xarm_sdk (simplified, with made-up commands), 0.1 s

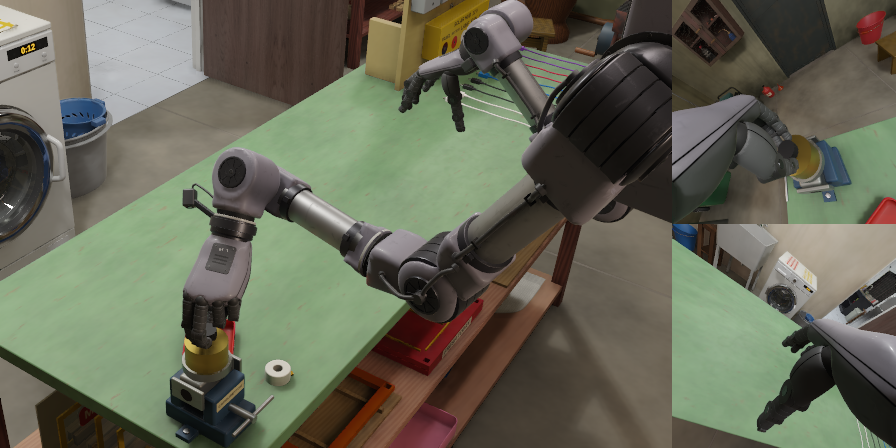R 530 -276 287, 0 0 -100, 100 0 0, 96, tips 15 -12 123, 26 105 124, 5 106 125, -16 106 122, -40 102 103. L 499 326 172, 0 1 -100, 37 -93 0, 25, tips 16 -26 124, 22 -66 126, 5 -66 125, -12 -42 57, -28 -40 51. Base. Camera -201 990 987, 50 -67 -55, -78 -62 6
right.set_servo_cartesian([530.3, -276.4, 287.2, 180.0, 0.0, 90.0])
right.set_gripper_position(850)
right.move_thumb(15.0, -12.0, 123.1)
right.move_index(25.9, 105.4, 124.4)
right.move_middle(5.0, 106.3, 125.3)
right.move_ring(-16.1, 106.2, 121.7)
right.move_little(-39.7, 102.0, 103.2)
left.set_servo_cartesian([499.4, 326.0, 172.0, -179.7, -0.1, 21.6])
left.set_gripper_position(223)
left.move_thumb(15.7, -25.8, 124.3)
left.move_index(22.2, -66.3, 126.3)
left.move_middle(5.0, -65.6, 125.4)
left.move_ring(-11.7, -42.0, 56.6)
left.move_little(-27.7, -39.8, 50.6)
base.move(0.0, 0.0, 0.0)

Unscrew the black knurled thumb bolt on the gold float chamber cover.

left.set_servo_cartesian([499.3, 325.8, 171.4, -179.9, 0.1, 1.1])
left.set_gripper_position(312)
left.move_thumb(15.7, -21.0, 124.5)
left.move_index(23.2, -72.2, 125.3)
left.move_middle(5.0, -71.5, 125.4)
left.move_ring(-11.7, -41.0, 60.1)
left.move_little(-27.7, -38.8, 53.6)
base.move(0.0, 0.1, 0.0)
